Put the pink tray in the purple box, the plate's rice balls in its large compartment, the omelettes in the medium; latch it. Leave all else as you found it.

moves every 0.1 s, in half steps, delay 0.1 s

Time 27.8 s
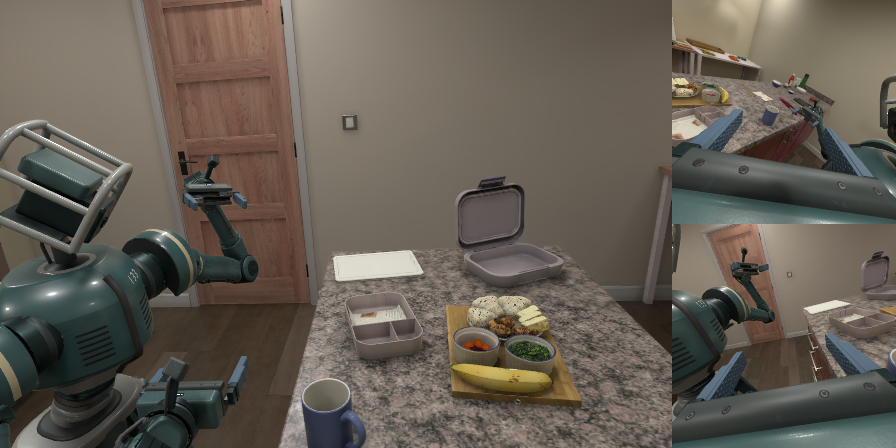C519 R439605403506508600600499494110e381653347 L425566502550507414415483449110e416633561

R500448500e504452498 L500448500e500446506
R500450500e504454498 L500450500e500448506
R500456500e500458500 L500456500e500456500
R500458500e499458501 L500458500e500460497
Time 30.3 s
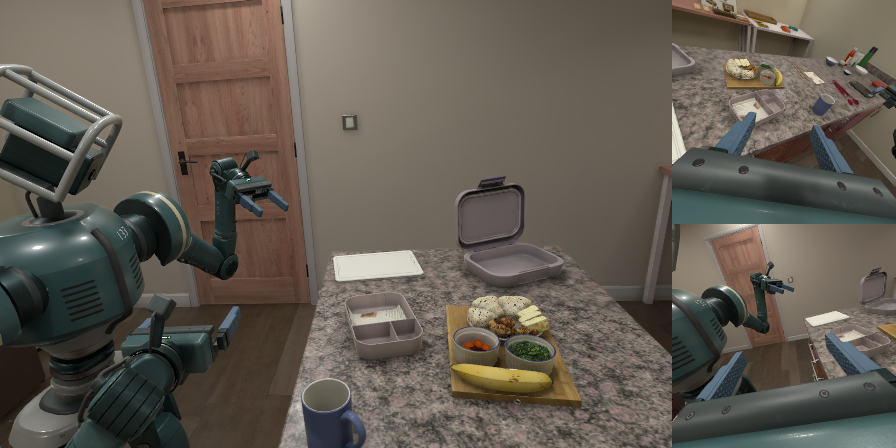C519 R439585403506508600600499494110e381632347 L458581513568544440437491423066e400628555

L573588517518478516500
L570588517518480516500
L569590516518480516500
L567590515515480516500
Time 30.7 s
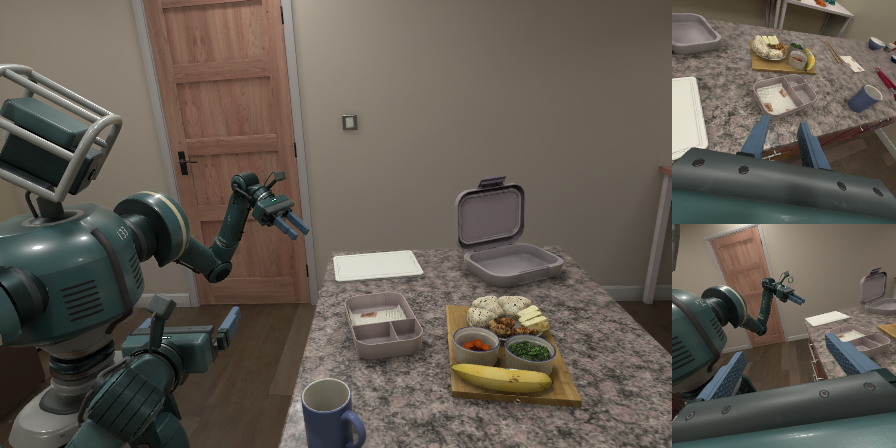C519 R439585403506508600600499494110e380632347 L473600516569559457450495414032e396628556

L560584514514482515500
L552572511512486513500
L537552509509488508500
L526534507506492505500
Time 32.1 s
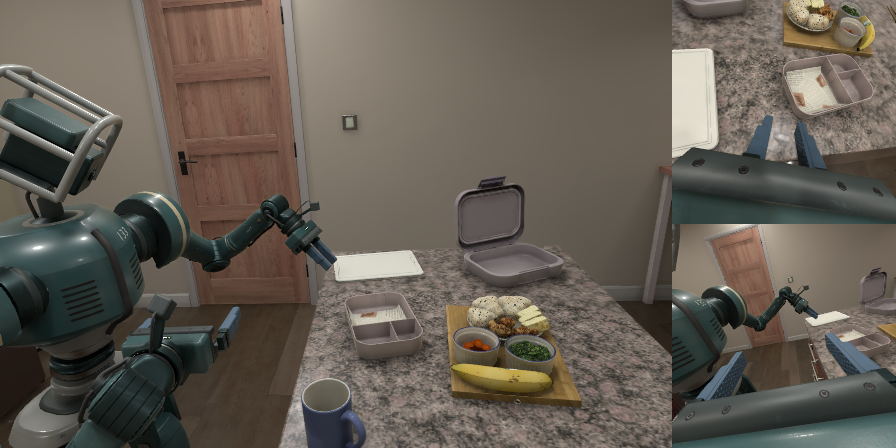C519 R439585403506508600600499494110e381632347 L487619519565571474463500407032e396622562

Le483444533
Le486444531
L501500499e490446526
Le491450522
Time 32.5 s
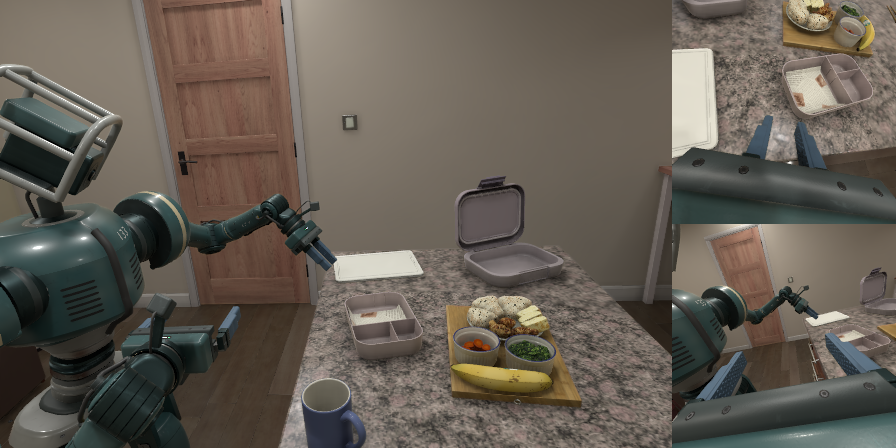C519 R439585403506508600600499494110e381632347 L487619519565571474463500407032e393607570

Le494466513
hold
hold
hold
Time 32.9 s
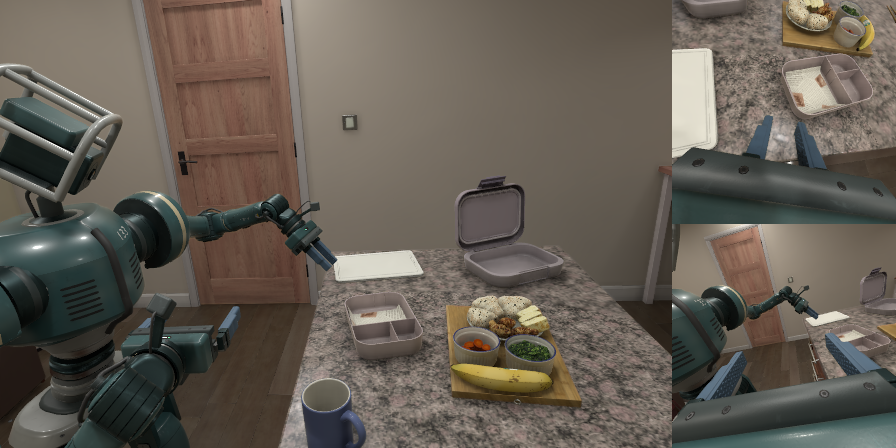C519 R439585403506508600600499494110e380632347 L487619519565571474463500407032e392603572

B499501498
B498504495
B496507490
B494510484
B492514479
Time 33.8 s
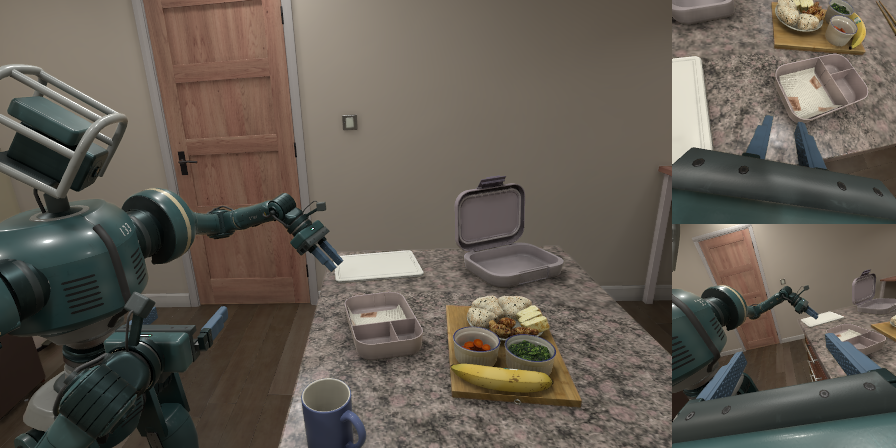C519 R433585406516508598599499484110e367632357 L492620516562571467454500411032e404603579

B485529457
B483532453
B483534450
L500500500 B482535447
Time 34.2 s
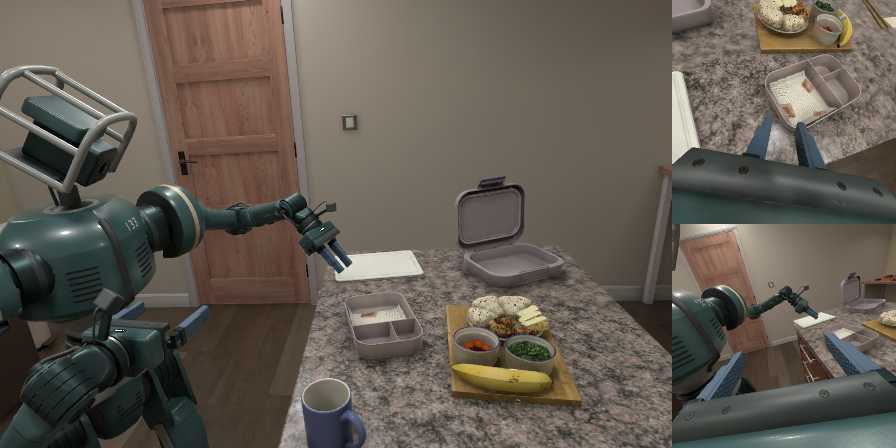C519 R425585410528508596596499472110e353632371 L498619512558571460443500418032e419603586

B481537444
B480539442
B480541440
B479541439
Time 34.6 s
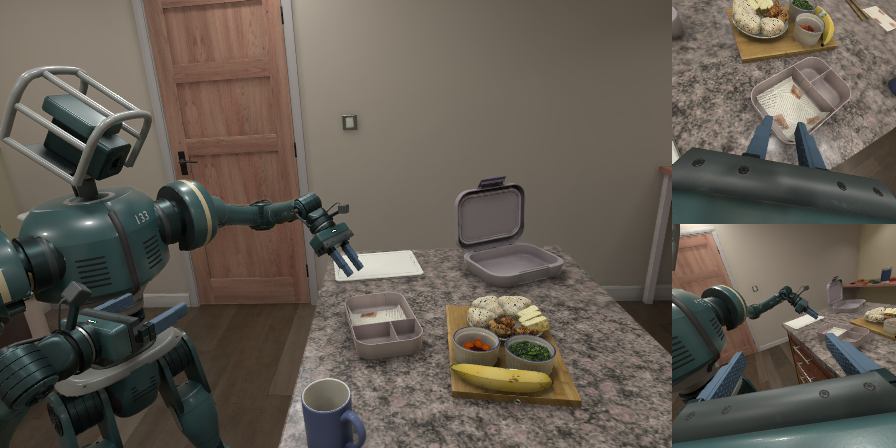C519 R415585417543508590590499457110e338632390 L504619505550571451430500428032e439603591

B479542438
B479542438
B479542437
B479542438
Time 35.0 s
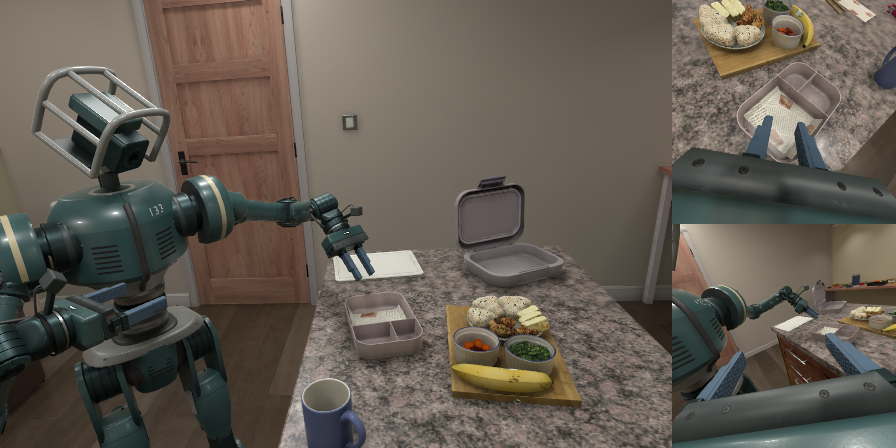C519 R407585426559508580581499441110e326632414 L510619497541571443419500442032e462603593

B479541439
B480540440
B480539442
B481538444
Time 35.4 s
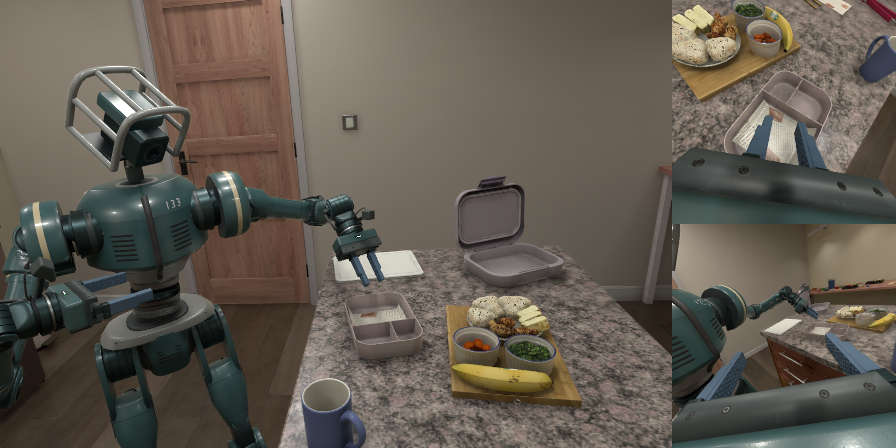C519 R400585436572508569569499428110e318632438 L514619487530571436410500457032e483603591

B482536447
B483534450
B483532453
B484529456
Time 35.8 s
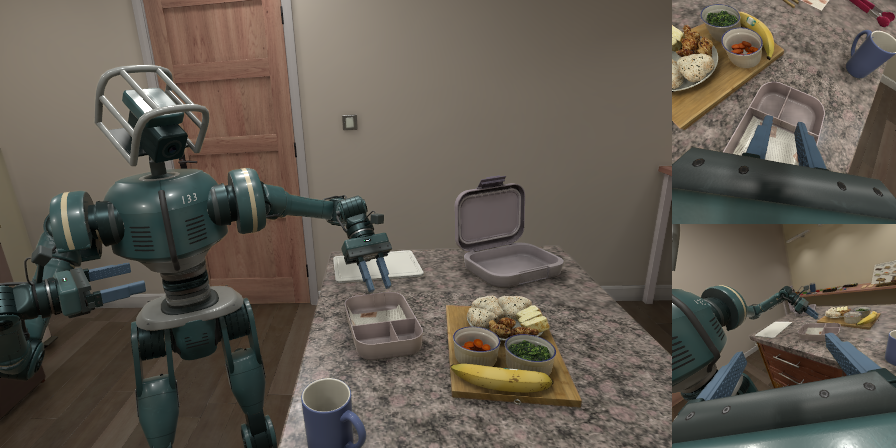C519 R396585445582508557557499418110e315632460 L516619479520571433404500472032e501603586

B486526460
B488523464
B489521469
B490518474
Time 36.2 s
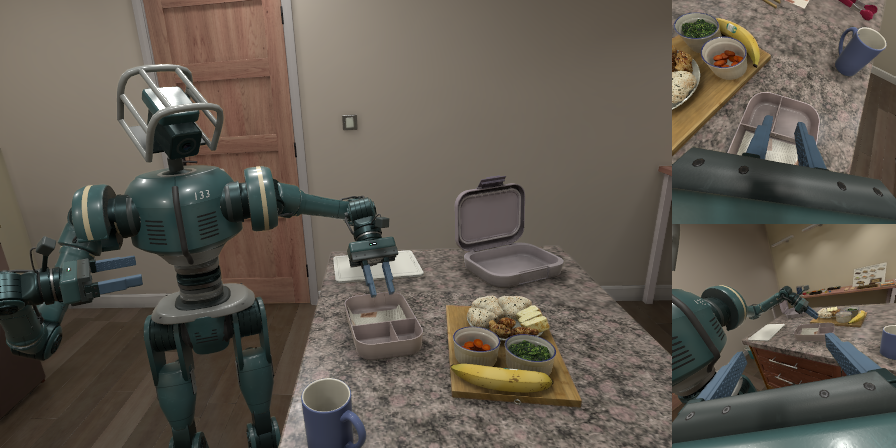C519 R393585453588508547547499412110e315632475 L517619473512571431401500483032e513603581

B492514479
B494510484
B496507489
B498504494
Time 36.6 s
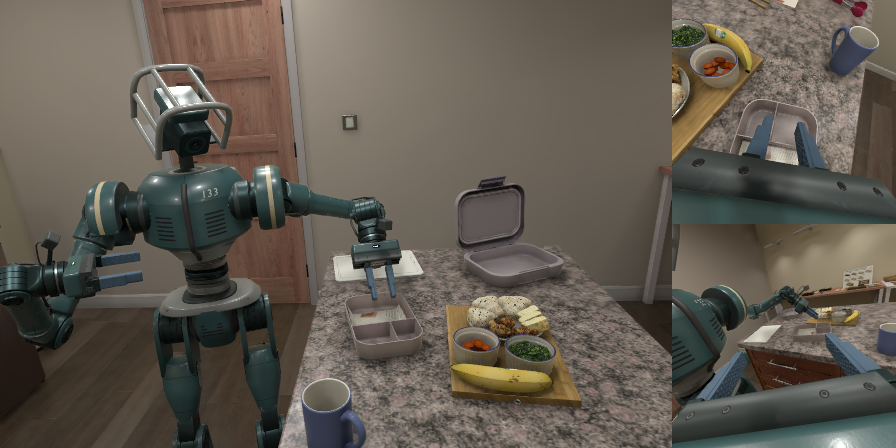C519 R393585457590508543543499410110e315632482 L517619470508571430401500488032e518603579

hold
hold
hold
L503510497
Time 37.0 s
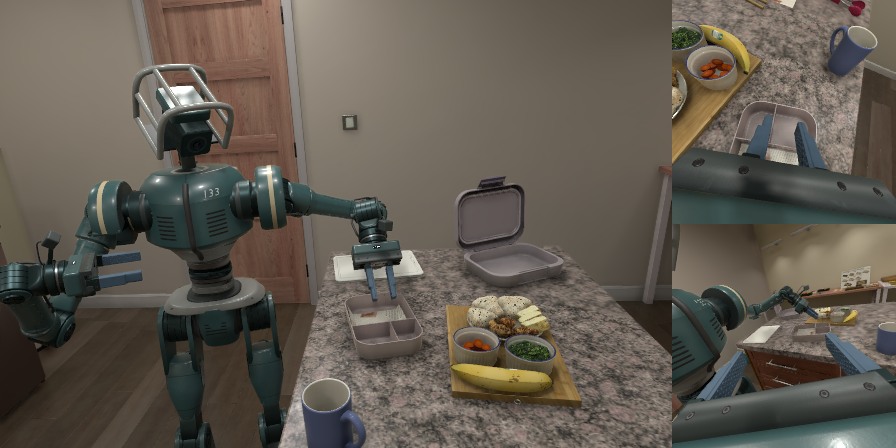C519 R392585457591508542542499409110e315632483 L517619469508571430401500489032e519603578

L508522494
L513540488499500499500
L517550483
L515554486497498500500
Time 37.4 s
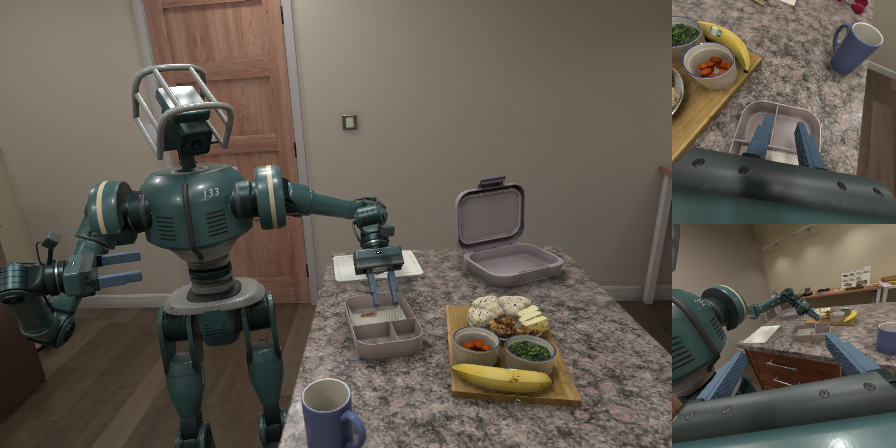C519 R392585457591508542542499409110e315632483 L518624468508571430401500489032e519603578

L509548490
L505544494
L504540498
L503536500
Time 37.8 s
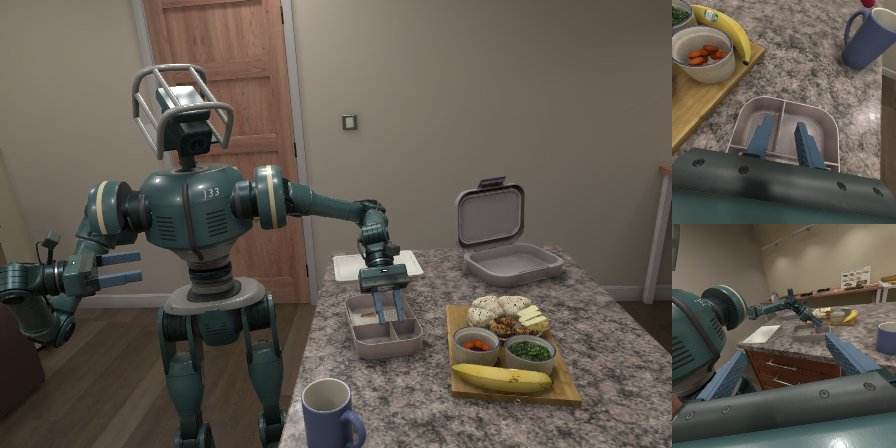C519 R392585457591508542542499409110e315632483 L521635465508570429401500488032e518605578

L500528500e499500504
L500516500
hold
hold
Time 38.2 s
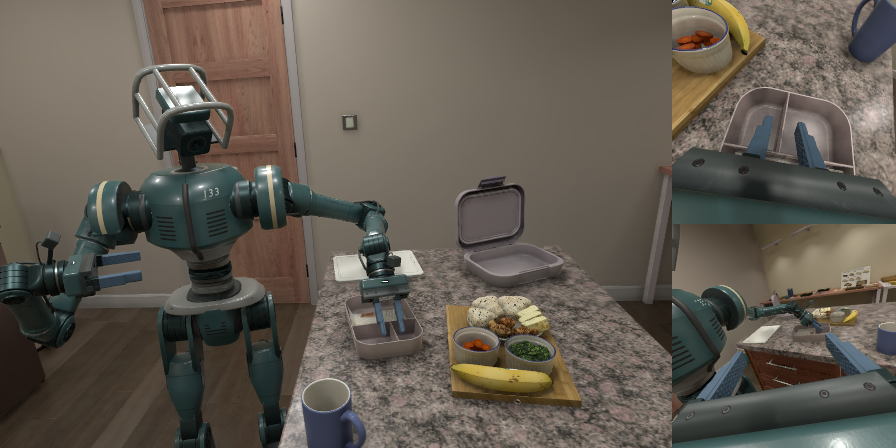C519 R392585457591508542542499409110e315632483 L521640465508570429401500488032e518605579

L500498500499500499468
hold
L500500500500500500500
hold
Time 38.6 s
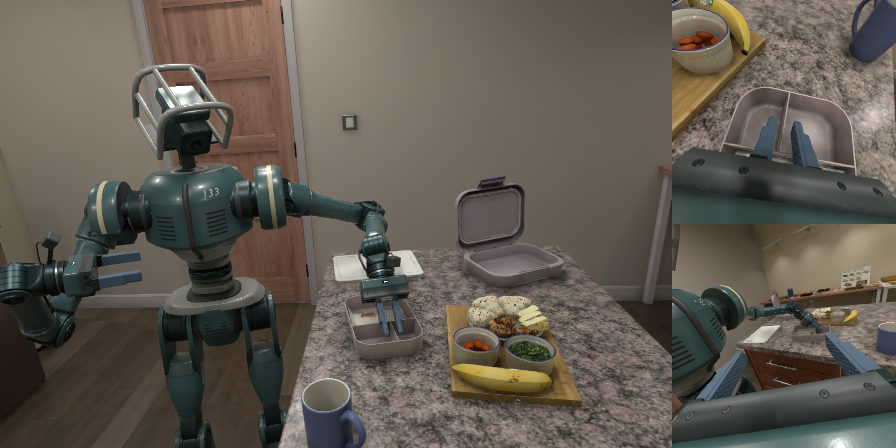C519 R392585457591508542542499409110e315632483 L521640465509569428401500488012e518605579

hold
hold
hold
hold
L499484499
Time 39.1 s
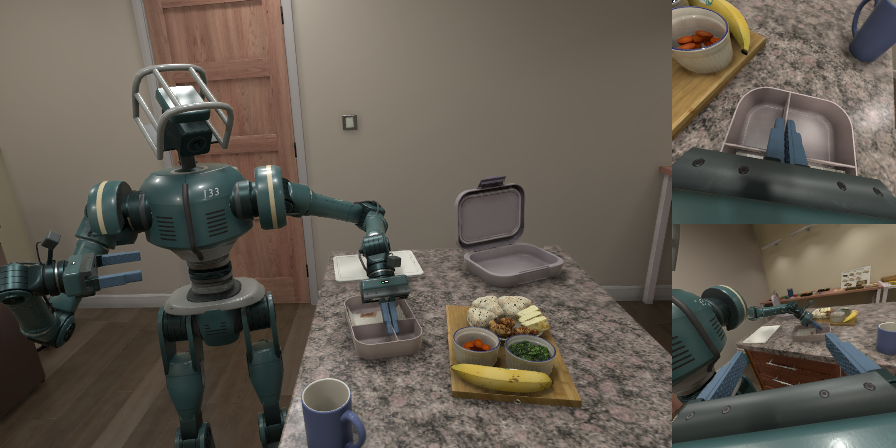C519 R392585457591508542542499409110e315632483 L521640465508569429401500488003e518605579

L499468499
L499444499
L501426501
L509416508500496500500
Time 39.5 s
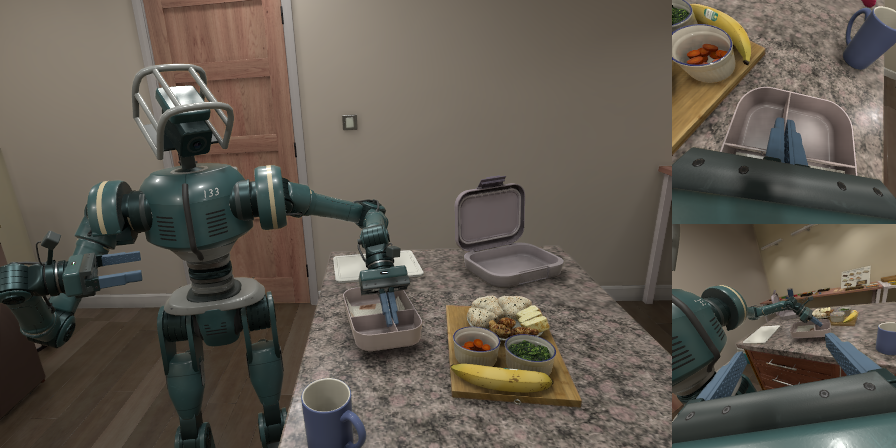C519 R392585457591508542542499409110e315632483 L521630465509569429401500488003e519604578

L521422516500490500500e506488500
L546440533500480500500
L568460550500470500500
L584478562499464501500
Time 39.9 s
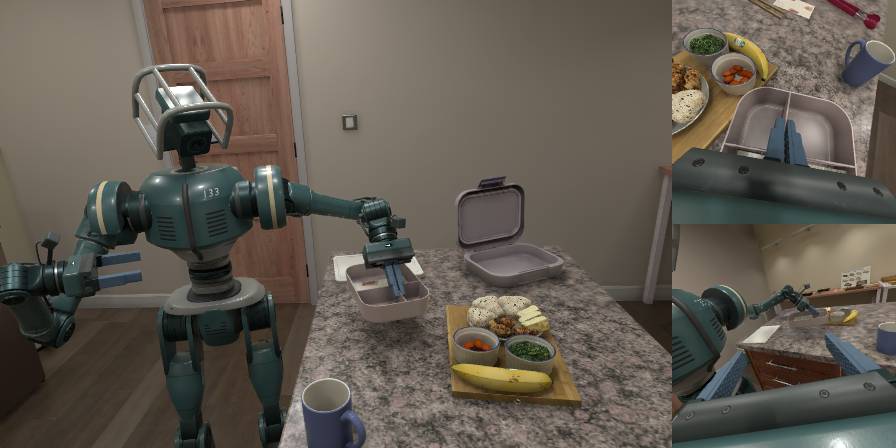C519 R392585457591508542542499409110e315632483 L528618470516570430402500478003e519603578

L590486567500460500500
L592492569500460500500e479516524
L589492569500460500500e483510522
L589494569500460500500
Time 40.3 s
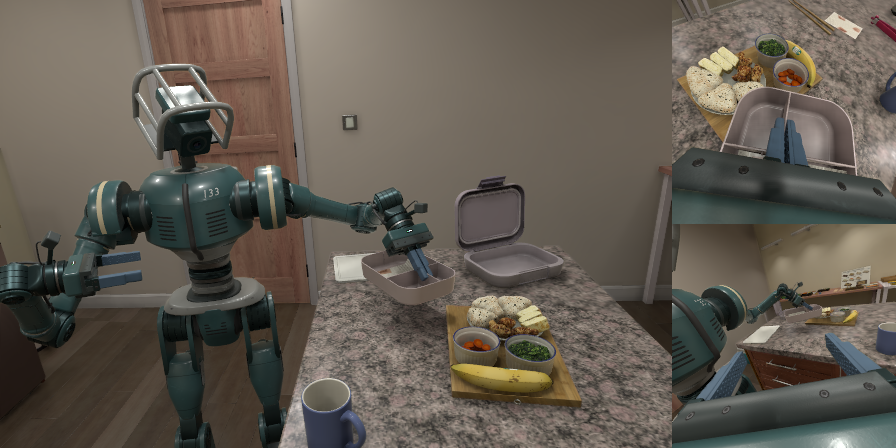C519 R392585457591508542542499409110e315632483 L546615484534569437412500453003e514609584

L590494570500460500500
L590494570500460500500
L587496570500460500500
L587498570501460499500
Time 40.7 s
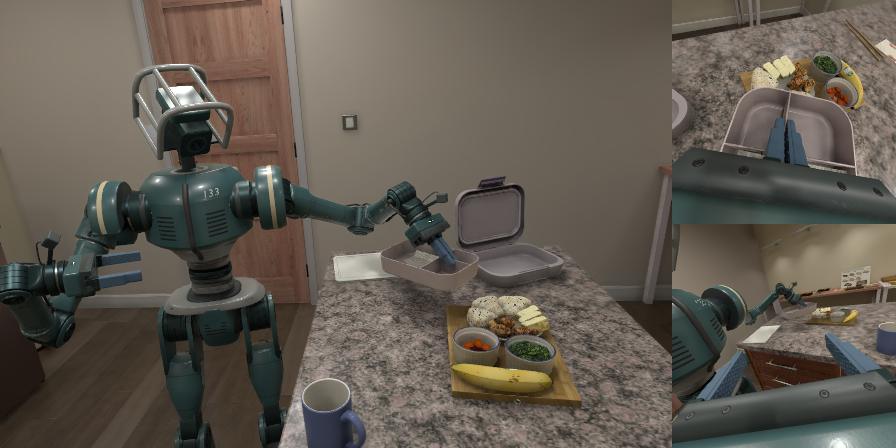C519 R392585457591508542542499409110e315632483 L565614498550569449429499429003e512611586

L587500570501460499500e503492503
L585502570500460500500e506490500
L585502570500460500500e508490497
L585502570500460500500e511490491
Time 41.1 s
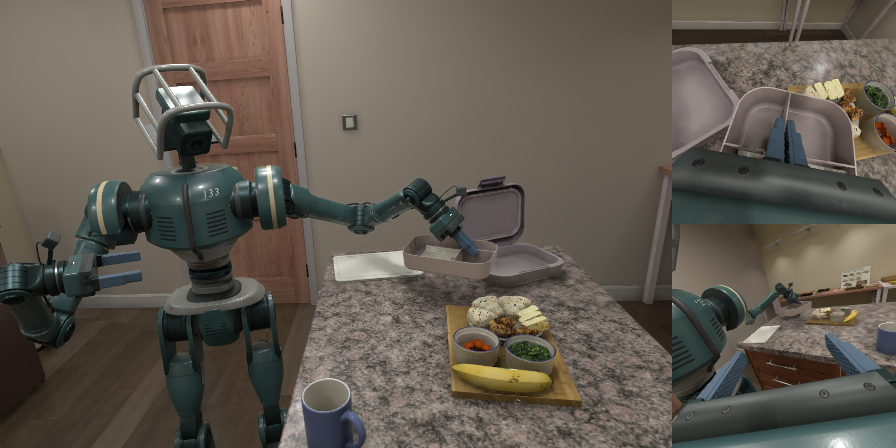C519 R392585457591508542542499409110e315632483 L586614514564570468455500410003e512610586

L586504572500460500500e513486488
L585506573500460500500
L583506572501460499500
L583508572501460499500
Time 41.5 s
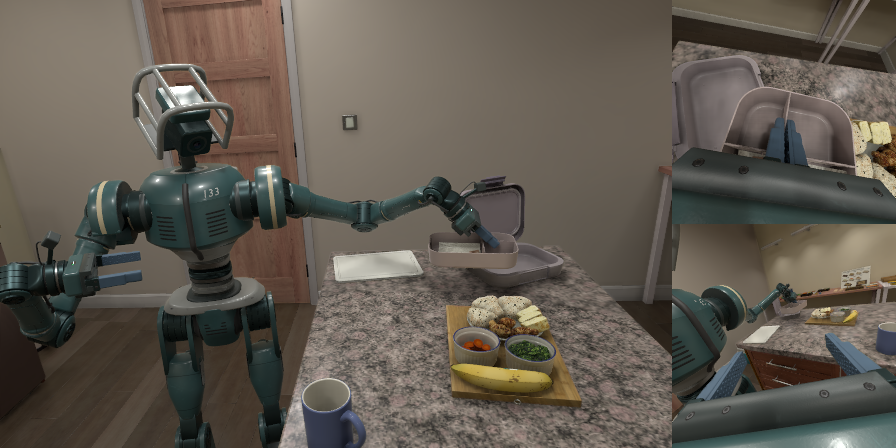C519 R392585457591508542542499409110e315632483 L604616530571570488483500401003e515607583

L583508572499460499500
L582510571499460499500
L580512569500462500500
L576510565501464499500
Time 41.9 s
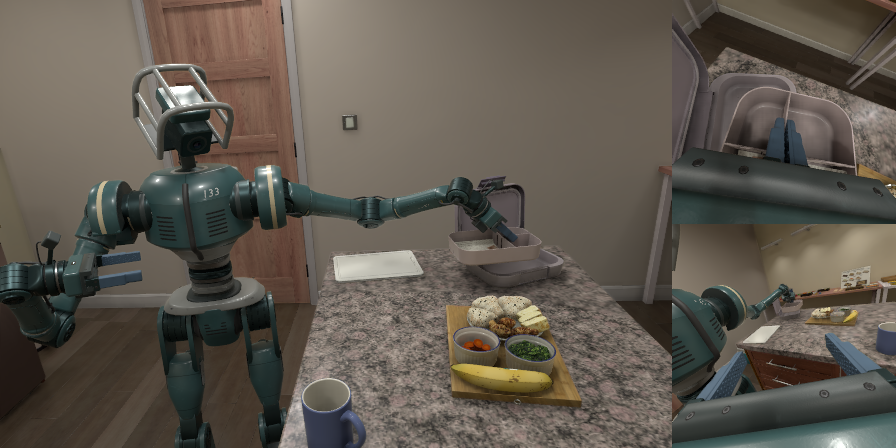C519 R392585457591508542542499409110e315632483 L621619544571570508512500401003e521600577

L567508557501468499500
L549504541500476500500
L531500528500484500500
L515498513
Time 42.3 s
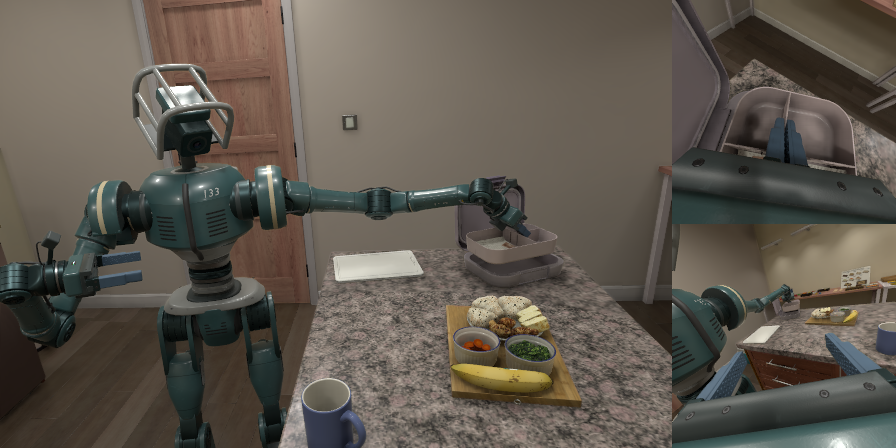C519 R392585457591508542542499409110e315632483 L632620554568570521530500404003e526592569

hold
L501500499500500500500
hold
hold
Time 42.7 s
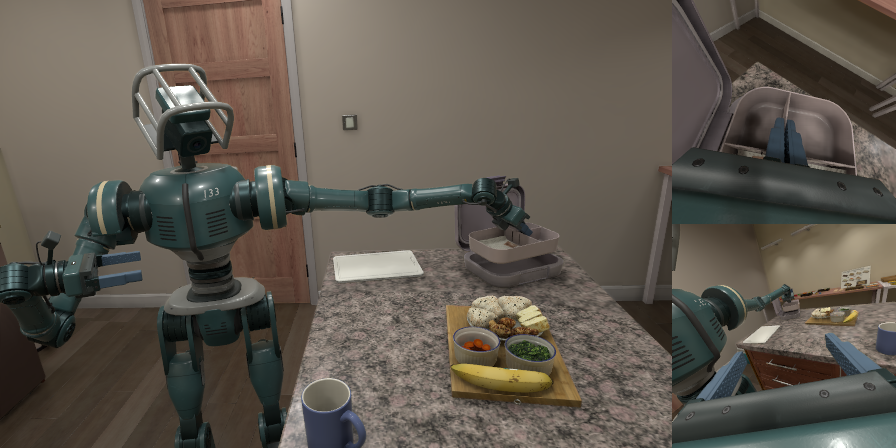C519 R392585457591508542542499409110e315632483 L633621554568569522531500405003e526591568

L499498499
hold
L503500505
L509504514
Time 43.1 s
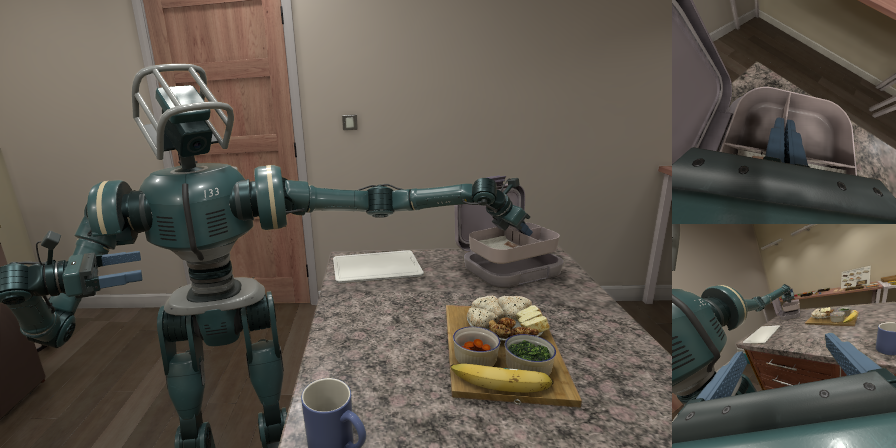C519 R392585457591508542542499409110e315632483 L633621555568570522531500405003e526591568

L515512519499502499500
L518520522499504499500e501490499
L514528520e504488498
L508532512
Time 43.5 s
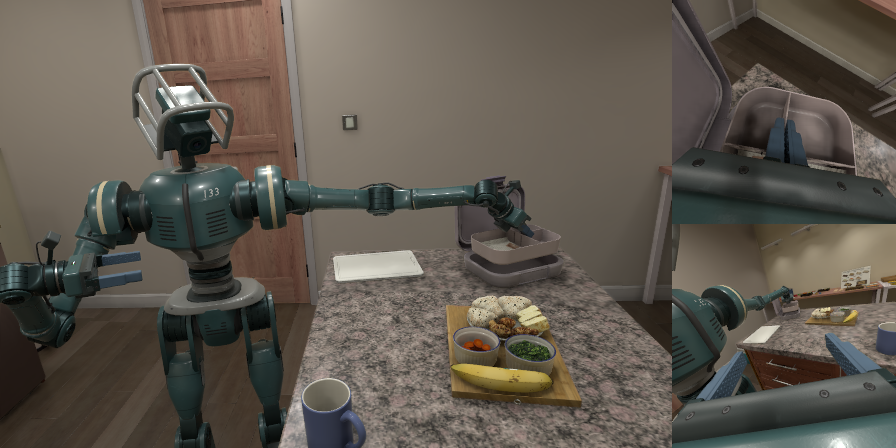C519 R392585457591508542542499409110e315632483 L637625559569569521529500404003e526589567

L502534504
L499534501
L499532501
L500532500
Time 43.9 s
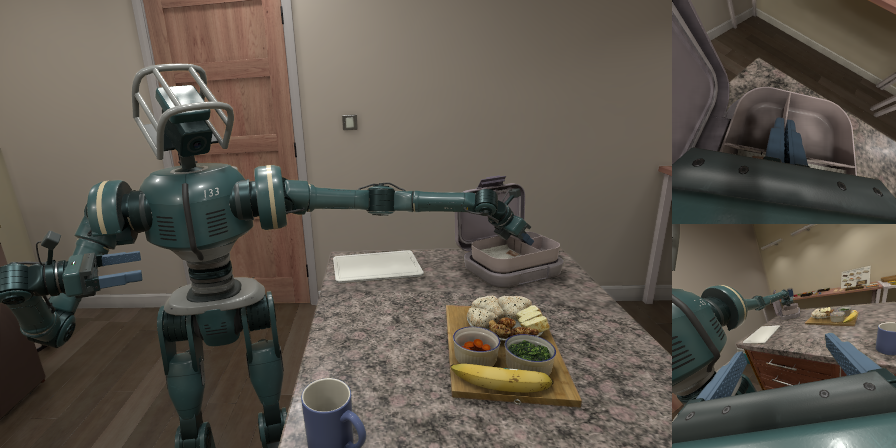C519 R392585457591508542542499409110e315632483 L637631559569569521529500404003e526590567

L501528501
L501528501
L501526501
L499524501
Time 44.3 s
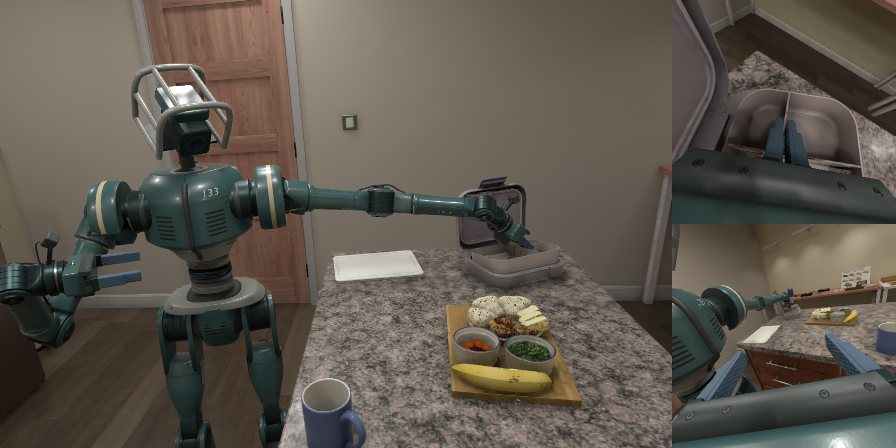C519 R392585457591508542542499409110e315632483 L637636559570569519529497404005e526591566

L499520501504498504516
L497516503
hold
hold
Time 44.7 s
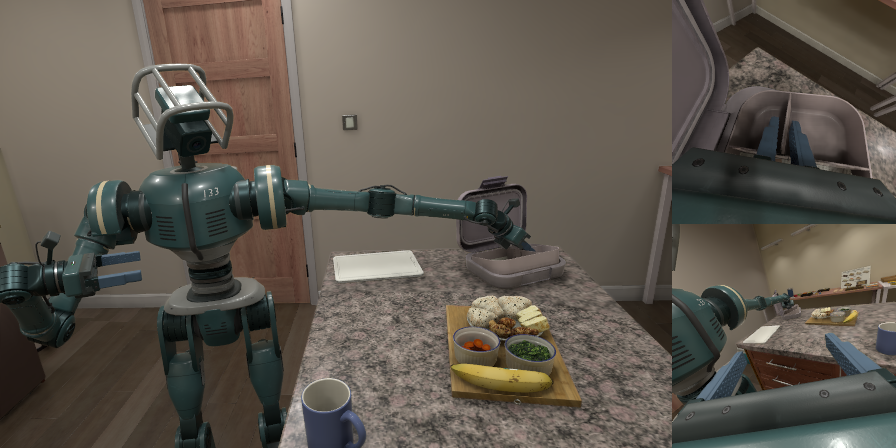C519 R392585457591508542542499409110e315632483 L637638559569569520529499404020e527591565

L497504500503500500500
hold
hold
hold
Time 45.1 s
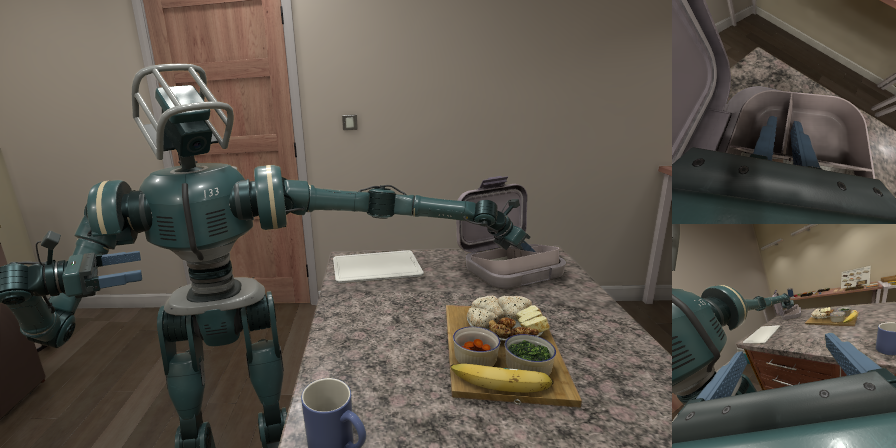C519 R392585457591508542542499409110e315632483 L637638559569569521529499404021e527591565

L500506500
L500510497
L500512497
L501516496
L501518496
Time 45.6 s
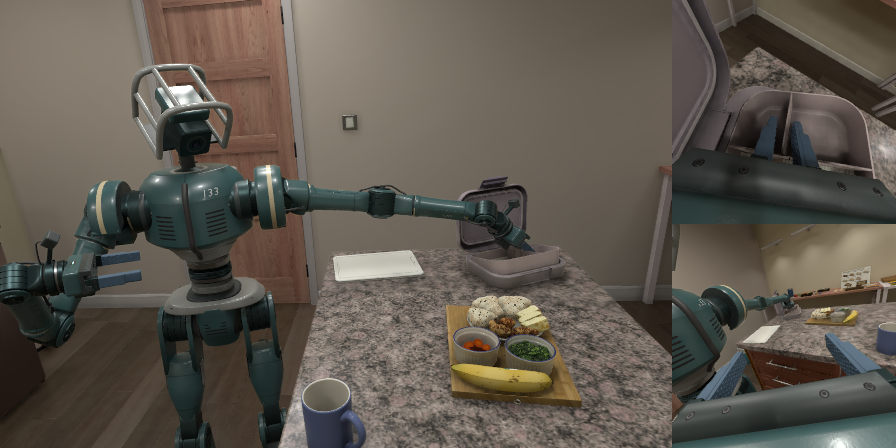C519 R392585458591508542542499409110e315632483 L637638559569569521529499404021e527591564

L501522496
hold
L500520500
hold
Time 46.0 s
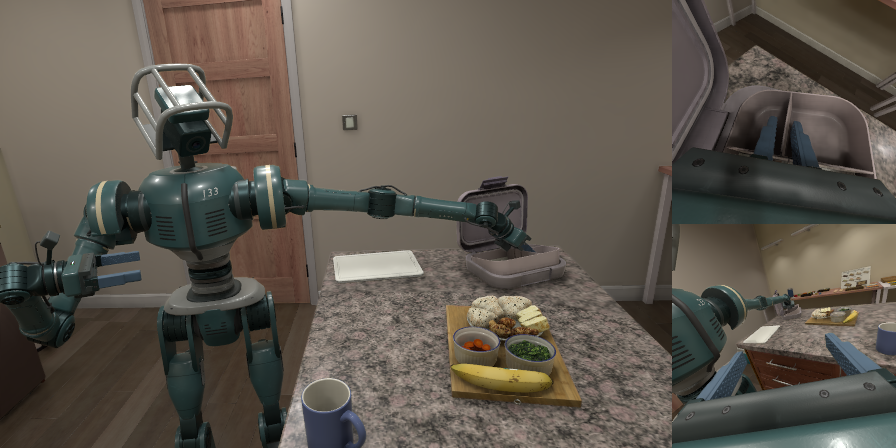C519 R392585458591508542542499409110e315632483 L637639558570569520529498404021e527591562

hold
hold
L499516499499500501500
L499514499497502500500
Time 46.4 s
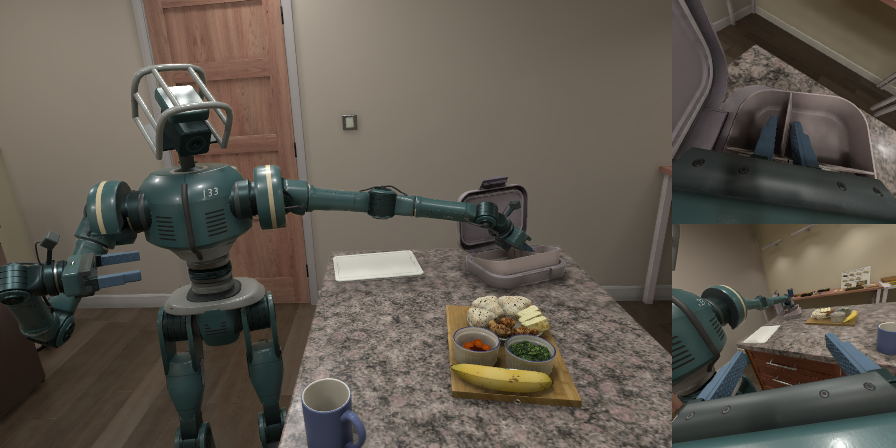C519 R392585458591508542542499409110e315632483 L637639558569569519529497404021e527591562

L497510497493502499500
L496506499491502498500
L497502500491502498500
L499490499490504496500
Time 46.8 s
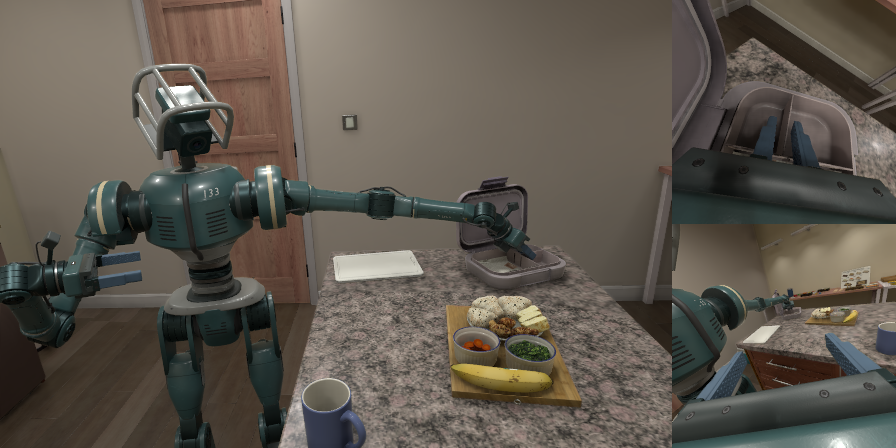C519 R392585457591508542542499409110e315632483 L637640558570570514528491404021e526593567

L499488499490502496500
L500492500493502496500
hold
L500500500
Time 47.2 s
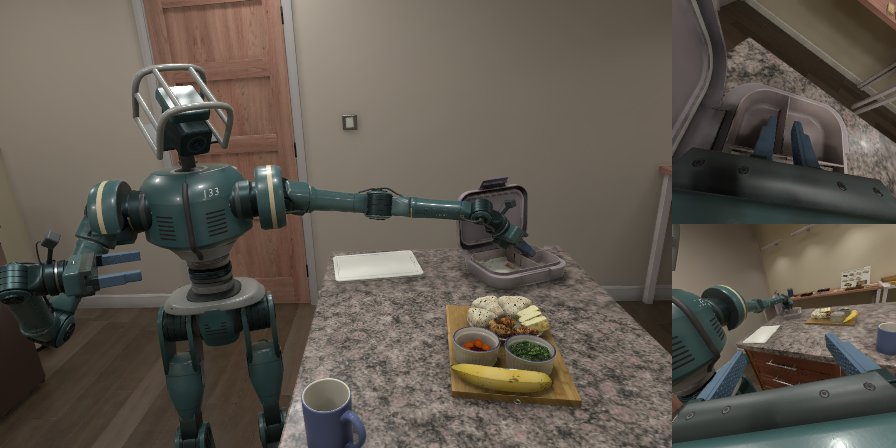C519 R392585457591508542542499409110e315632483 L637638558572569509526485405021e525594570

hold
L500500500499500501478
L500500500
L500500500500500500500
hold
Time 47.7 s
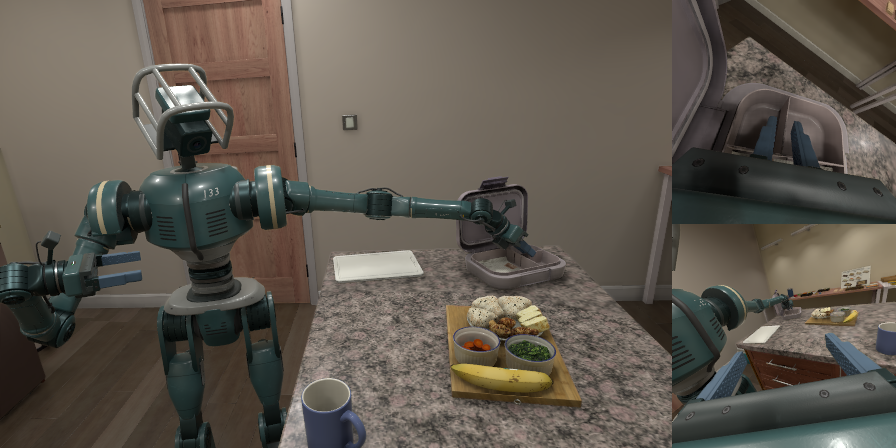C519 R392585457591508542542499409110e315632483 L637638558572569508526485405021e525594570

L500500500
hold
hold
hold
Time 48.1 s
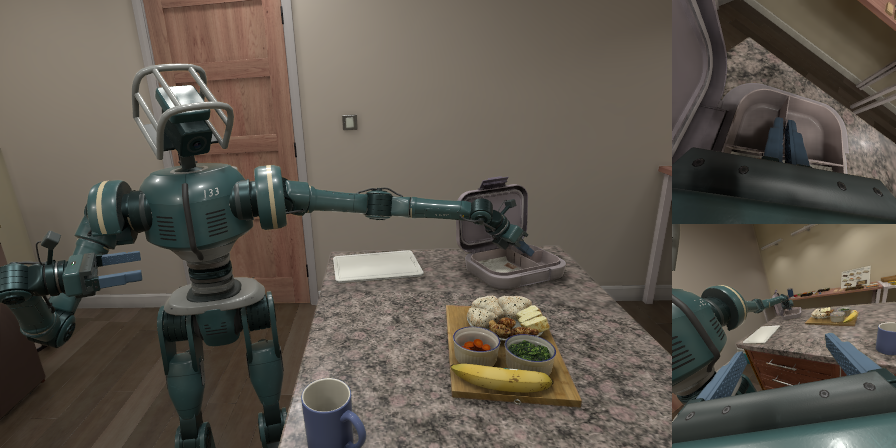C519 R392585457591508542542499409110e315632483 L637638558572569509526485405004e525594570

L500498500501500501500
L500494500504500501500
L501488499509500502500
L501484499510500504500
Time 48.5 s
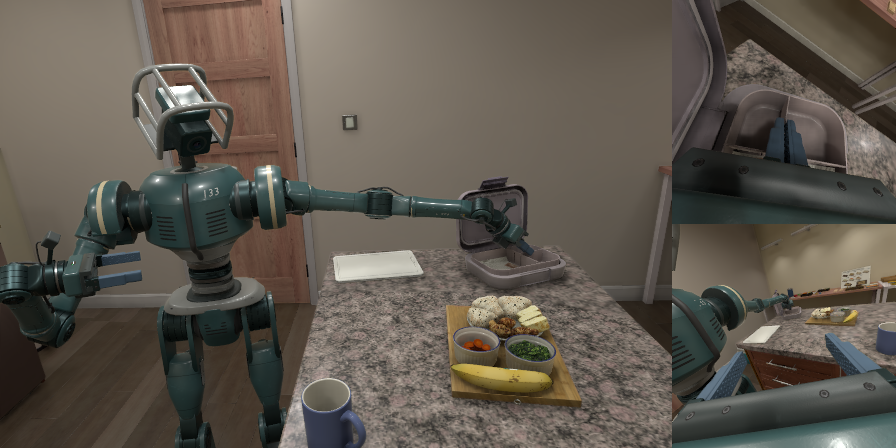C519 R392585457591508542542499409110e315632483 L637637558571569511526488404003e525593569

L500480497510500504500
L500478497511500502500
L500480497511500502500
L500482497510500504500
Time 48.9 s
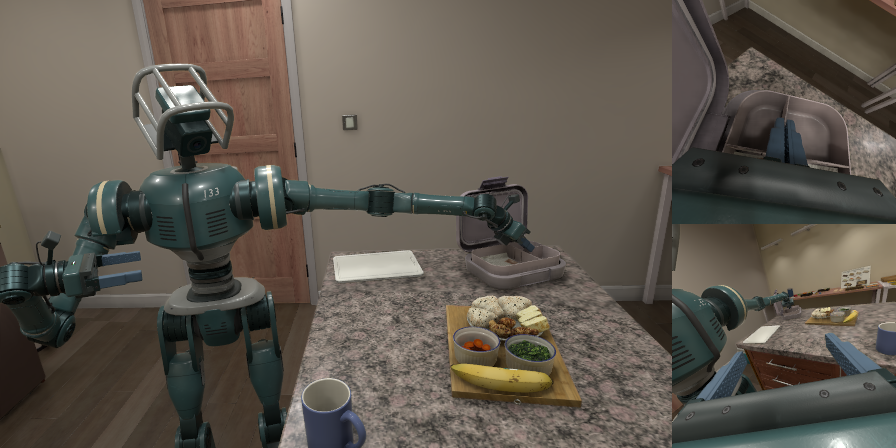C519 R392585457591508542542499409110e315632483 L637633557570570516526496404002e526589567

L500488500
hold
hold
hold
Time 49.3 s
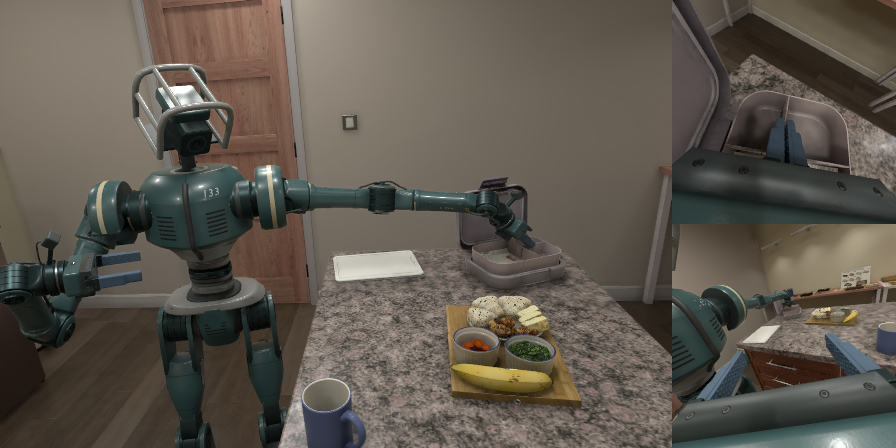C519 R392585457591508542542499409110e315632483 L637631557569570519526500404002e527588566

L499506499
L499514499
L500518500
L500518500
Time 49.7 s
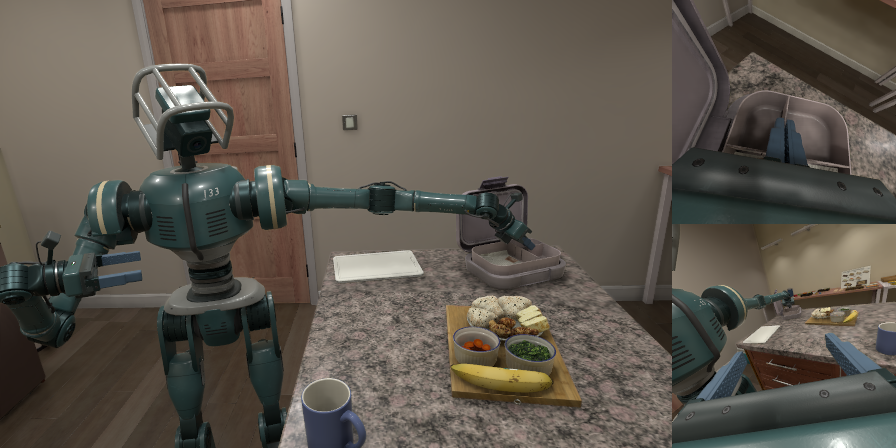C519 R392585457591508542542499409110e315632483 L637633557569570519526500404002e527588566

L500518500
L500518500503500500520
hold
L499502499500500500500
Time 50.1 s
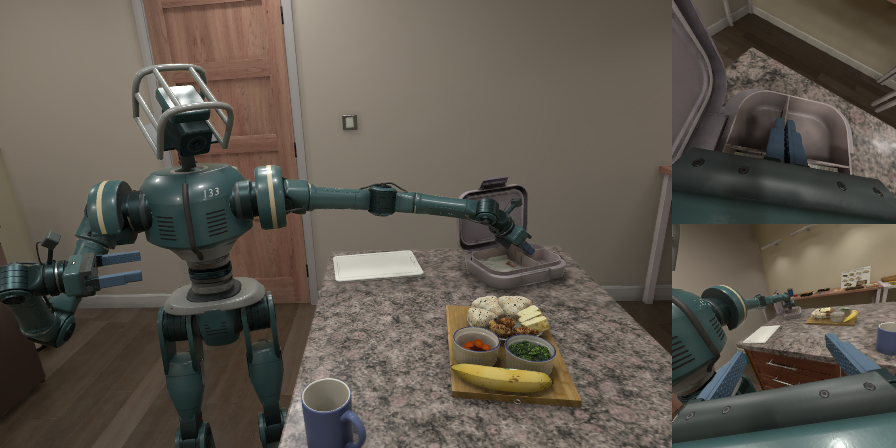C519 R392585457591508542542499409110e315632483 L637637557569570520526501404012e527589564

hold
hold
hold
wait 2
L500488500
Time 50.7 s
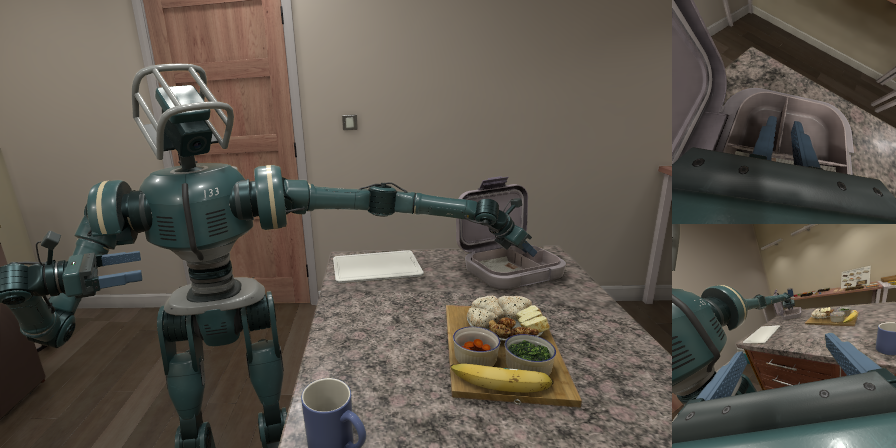C519 R392585457591508542542499409110e315632483 L637637557569570519526501404022e527589565

L500474500
L500456497
L498442496
L497428492
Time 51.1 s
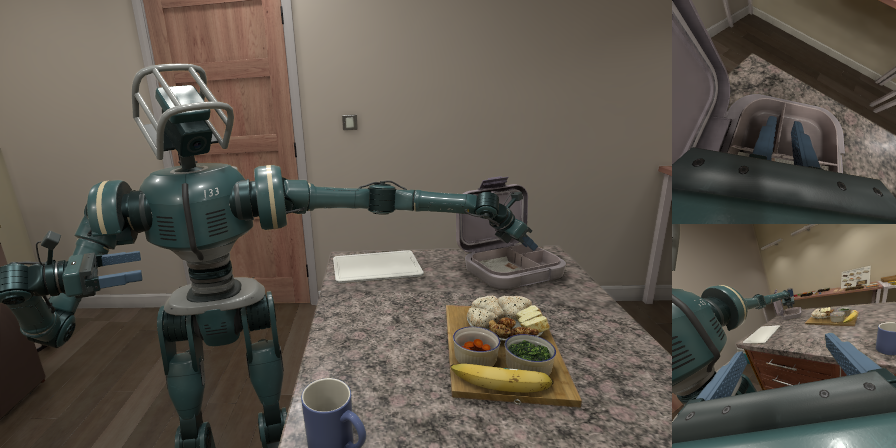C519 R392585457591508542542499409110e315632483 L637629556569570519526501404022e527587566

L491422484500502500500
L471430463500510503500
L447440445500516503500
L433448434500520500500
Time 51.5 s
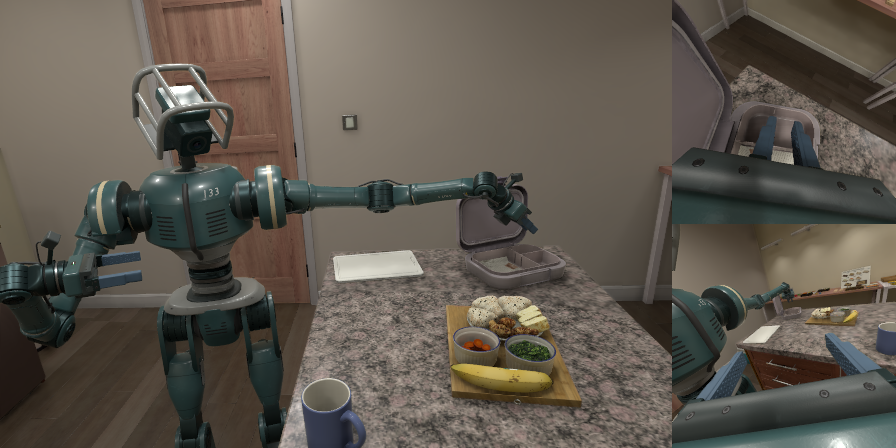C519 R392585457591508542542499409110e315632483 L633615551569570516522501402022e526587568

L427454429500520500500
L425460428500522503500
L425462425500522503500e492508517
L425462425500522503500
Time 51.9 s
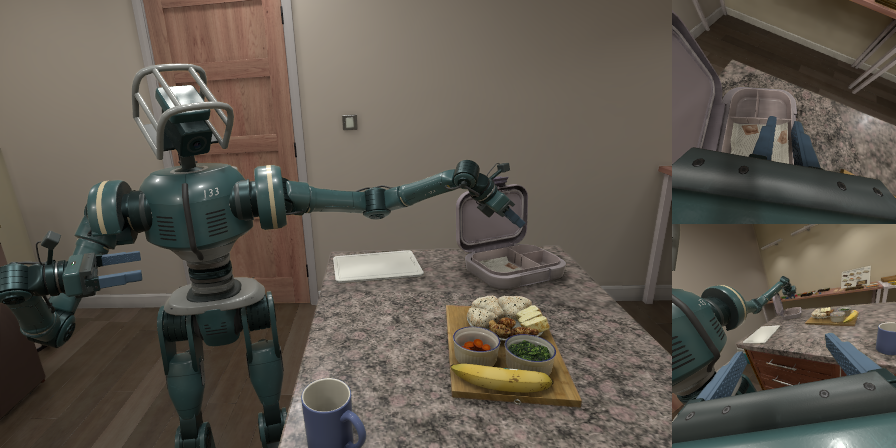C519 R392585457591508542542499409110e315632483 L618605537571571505507501400022e523594574

L424462426500524503540
L422462425499524501540
L421464426499524501540
L418466427500522503540
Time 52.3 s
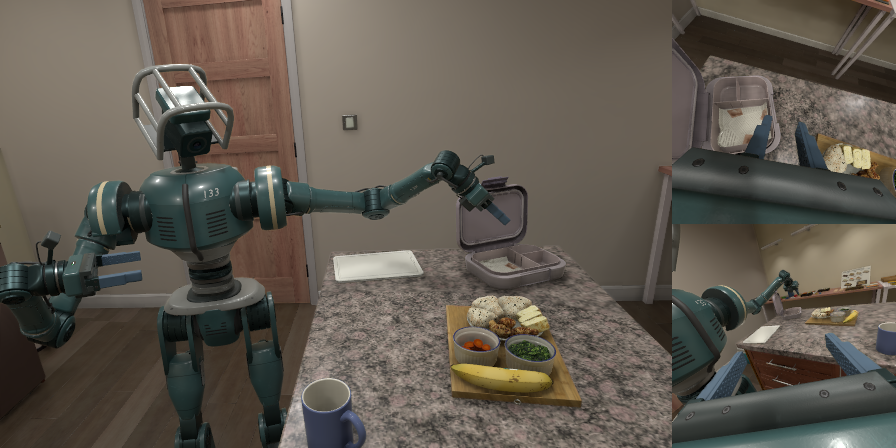C519 R392585457591508542542499409110e315632483 L600595521570571493489501401043e523595576

L418466427500524503537
L417466428500524503500
L415466430500524503500
L414468431500524503500
